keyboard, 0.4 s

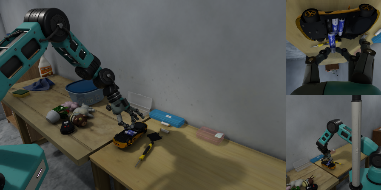R -72 473 763, 45 87 -22, 58 -9 81, 9, tips 0 -13 121, 19 65 121, 0 11 123, -19 65 121. Camera 1318, -2 40 92, 100 4 0

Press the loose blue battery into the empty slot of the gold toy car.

> f14 s1 x9
